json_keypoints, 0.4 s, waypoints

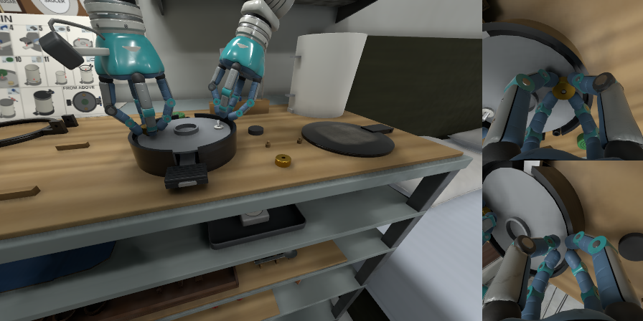R 510 30 68, -22 37 -90, -25 -92 -31, 13, tips 0 -13 123, 13 0 123, 0 13 123, -13 0 123. L 447 157 62, 0 0 -100, -57 82 0, 20, tips 0 17 123, 15 0 123, 0 -17 123, -18 0 123. Base. Head 0 32. Camera 166 0 165, 85 0 -52, 0 -100 0
{"right": {"points": [536.7, -14.1, 176.7, 513.9, 45.1, 73.5, 505.7, 15.2, 63.4], "thumb": [0.0, -13.0, 123.3], "index": [12.8, 0.0, 123.0], "middle": [0.0, 13.0, 122.8], "ring": [-12.7, 0.0, 122.9]}, "left": {"points": [447.1, 157.4, 182.4, 435.8, 173.5, 62.4, 458.7, 140.8, 62.5], "thumb": [0.0, 16.8, 123.5], "index": [15.4, 0.0, 122.9], "middle": [0.0, -16.5, 123.0], "ring": [-18.0, 0.0, 122.9]}, "base": [0.0, 0.0, 0.000], "head": [0.000, 0.550]}

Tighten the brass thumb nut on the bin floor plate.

{"right": {"points": [536.4, -13.5, 168.4, 513.9, 49.2, 66.4, 503.4, 11.2, 53.8], "thumb": [0.0, -13.0, 123.4], "index": [18.3, 0.0, 125.5], "middle": [0.0, 22.0, 127.1], "ring": [-13.0, 0.0, 123.0]}, "left": {"points": [448.3, 158.3, 181.6, 434.2, 178.0, 61.5, 462.4, 137.9, 61.6], "thumb": [0.0, 21.8, 123.4], "index": [19.4, 0.0, 123.1], "middle": [0.0, -20.5, 123.1], "ring": [-21.7, 0.0, 122.9]}}
